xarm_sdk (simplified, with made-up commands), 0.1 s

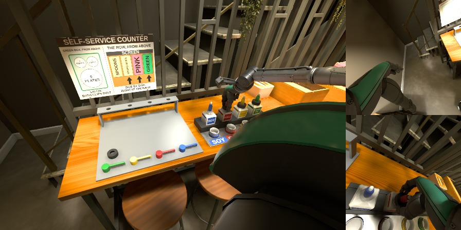R 321 -704 119, -1 -1 -100, 68 -73 0, 35, tips 15 21 124, 24 70 125, 7 71 125, -10 40 61, -21 39 54. L 326 375 537, 0 0 -100, -100 0 0, 96, tips 15 12 123, 21 -106 124, 4 -106 125, -13 -107 122, -28 -104 102. Base. Head -45 36. Camera 67 -62 524, 57 -57 -59, -71 -71 1
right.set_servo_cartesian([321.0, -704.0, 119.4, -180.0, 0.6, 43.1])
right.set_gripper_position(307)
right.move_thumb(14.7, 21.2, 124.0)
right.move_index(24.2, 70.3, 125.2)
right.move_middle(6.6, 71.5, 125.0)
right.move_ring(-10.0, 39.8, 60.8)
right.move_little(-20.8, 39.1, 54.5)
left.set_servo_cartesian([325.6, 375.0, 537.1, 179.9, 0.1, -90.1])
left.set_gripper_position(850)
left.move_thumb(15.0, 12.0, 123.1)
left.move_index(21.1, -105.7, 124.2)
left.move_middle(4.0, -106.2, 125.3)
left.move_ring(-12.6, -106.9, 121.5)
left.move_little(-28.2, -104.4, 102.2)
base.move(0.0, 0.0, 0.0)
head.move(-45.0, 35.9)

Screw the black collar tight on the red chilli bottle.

right.set_servo_cartesian([321.8, -704.8, 120.1, -180.5, 0.5, 22.1])
right.set_gripper_position(176)
right.move_thumb(16.6, 34.7, 121.1)
right.move_index(23.1, 62.3, 124.1)
right.move_middle(6.5, 63.7, 123.0)
right.move_ring(-10.1, 41.0, 58.7)
right.move_little(-20.7, 39.4, 53.2)
left.set_servo_cartesian([325.5, 375.2, 537.1, 179.9, 0.0, -90.1])
base.move(-0.1, 0.1, 0.0)
